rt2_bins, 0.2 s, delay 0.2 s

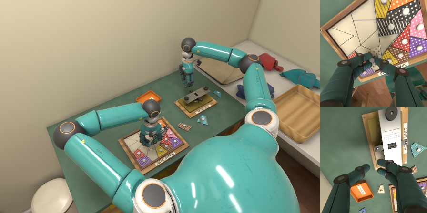R 574 -301 120, -6 1 -100, -99 16 6, 16, tips 0 -17 145, 12 16 146, -12 16 147. L 385 57 67, 3 4 -100, -52 -85 -5, 4, tips 0 10 145, 12 -11 146, -12 -10 146. Base. Camera -82 312 882, 57 -38 -73, -56 -83 -1

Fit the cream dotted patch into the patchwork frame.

0 139 101 128 128 127 108 222 128 128 128 128 128 128 128 128 128 129 118 120 127 127 106 255 128 128 128 128 129 127 128 128 128 128 128 128
